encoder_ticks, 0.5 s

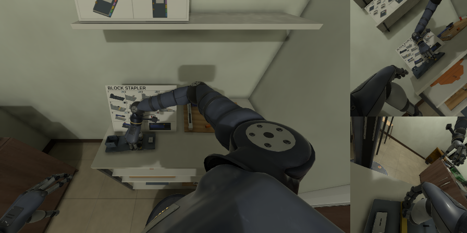R joints 71 31 -98 76 118 -62 -88, 486 -97 846, 0 -1 -100, -49 87 -1, 20, tips 14 30 124, 24 65 125, 6 65 125, -10 41 58, -22 41 53. L joints 107 81 -146 124 -129 -5 -164, 424 224 957, 27 -32 -91, -58 70 -42, 96, tips 15 12 123, 21 -106 124, 4 -106 125, -13 -107 122, -28 -104 102. Torso joints 759. Base. Head -41 49. Camera 109 -51 1467, 49 -42 -76, -65 -76 0
2851,2403,929,2909,3386,1342,1043,20,14,30,124,24,65,125,6,65,125,-10,41,58,-22,41,53,3270,2966,391,3458,583,1989,185,96,15,12,123,21,-106,124,4,-106,125,-13,-107,122,-28,-104,102,759,0,0,2048,1587,2610

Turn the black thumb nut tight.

2922,2510,781,3128,3162,1732,1671,4,16,39,122,23,62,124,6,62,124,-10,43,57,-22,41,52,3268,2966,392,3457,583,1988,185,96,15,12,123,21,-106,124,4,-106,125,-13,-107,122,-28,-104,102,760,0,0,2048,1588,2610
